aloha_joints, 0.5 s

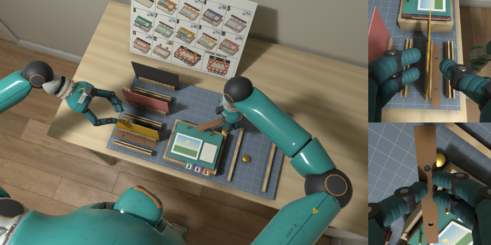R joints 87 52 -74 94 -91 84 24, 494 -153 923, 1 0 -100, -81 -59 -1, 4, tips 0 -11 144, 12 11 145, -12 10 145. L joints 36 71 -21 117 113 -68 41, 380 174 989, 0 -74 -68, -100 -1 1, 20, tips 0 19 145, 12 -17 146, -12 -18 146. Torso joints 480. Base. Camera 165 -121 1839, 29 10 -95, 31 -95 0
[0.625, 1.245, -0.367, 2.044, 1.976, -1.194, 0.718, 0.16, 0.000, 0.019, 0.145, 0.012, -0.017, 0.146, -0.012, -0.018, 0.146, 1.512, 0.909, -1.295, 1.634, -1.596, 1.473, 0.416, 0.03, 0.000, -0.011, 0.144, 0.012, 0.011, 0.145, -0.012, 0.010, 0.145, 0.480, 0.000, 0.000, 0.000]

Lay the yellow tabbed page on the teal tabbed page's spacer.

[0.625, 1.244, -0.368, 2.043, 1.976, -1.194, 0.717, 0.16, 0.000, 0.019, 0.145, 0.012, -0.017, 0.146, -0.012, -0.017, 0.146, 1.525, 0.888, -1.312, 1.697, -1.594, 1.467, 0.883, 0.01, 0.000, -0.010, 0.143, 0.012, 0.010, 0.145, -0.012, 0.009, 0.145, 0.480, 0.000, 0.000, 0.000]
